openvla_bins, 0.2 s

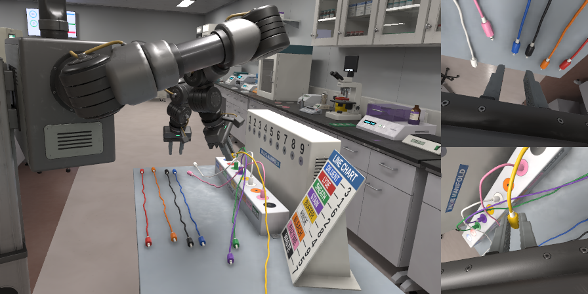R 30 24 1104, 35 75 56, -27 65 -71, 15. L -191 18 1499, -15 75 64, -97 1 -24, 32. Base. Camera 519, 5 -97 -25

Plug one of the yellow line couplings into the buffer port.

134 124 145 124 115 104 1 128 128 128 128 128 128 75 128 128 128
